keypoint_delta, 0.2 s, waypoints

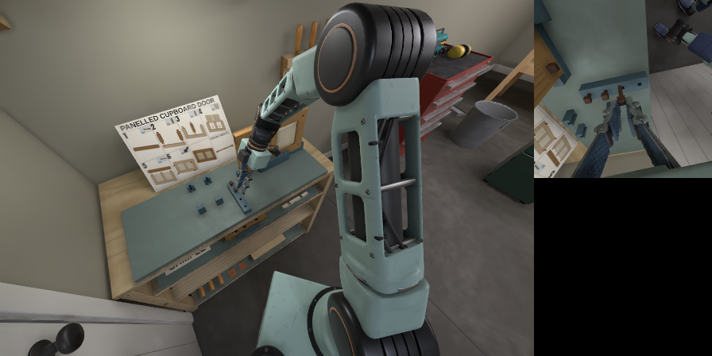R -95 577 414, -34 92 -20, 58 4 -81, 13. Base. Camera 1525, 0 79 62, 100 0 0

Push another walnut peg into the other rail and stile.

R525492507533511526522514550 B500500500
